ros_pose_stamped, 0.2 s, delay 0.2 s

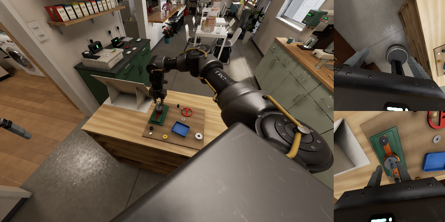R 618 -319 138, 0 1 -100, -84 -54 0, 42. L 548 315 361, 0 0 -100, 0 -100 0, 110. Head -35 49. Camera 114 -44 713, 54 -37 -76, -57 -82 0
right_pose: {position: {x: 0.6179, y: -0.3191, z: 0.1381}, orientation: {x: -0.879, y: 0.477, z: 0.003, w: 0.002}}
right_gripper: {position: 0.0421}
left_pose: {position: {x: 0.5483, y: 0.3153, z: 0.3608}, orientation: {x: 1.000, y: 0.000, z: 0.000, w: 0.000}}
left_gripper: {position: 0.1100}
head: {pan: -0.603, tilt: 0.863}

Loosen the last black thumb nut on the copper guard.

right_pose: {position: {x: 0.6517, y: -0.3652, z: 0.1005}, orientation: {x: -0.817, y: 0.576, z: 0.001, w: 0.001}}
left_pose: {position: {x: 0.5487, y: 0.3153, z: 0.3602}, orientation: {x: 1.000, y: 0.000, z: 0.000, w: 0.000}}
